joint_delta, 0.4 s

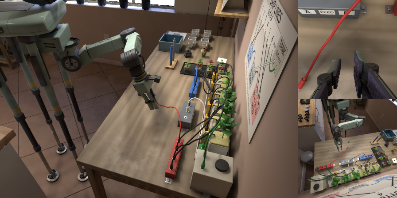R joints -9 106 79 100 95 91 -71, 675 -367 94, 39 -13 -91, -35 -94 -1, 21. Torso joints 585. Base. Camera 610 -1104 724, 4 78 -63, 100 -6 -1

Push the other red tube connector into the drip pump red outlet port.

R448473500390312605900500 B500500500
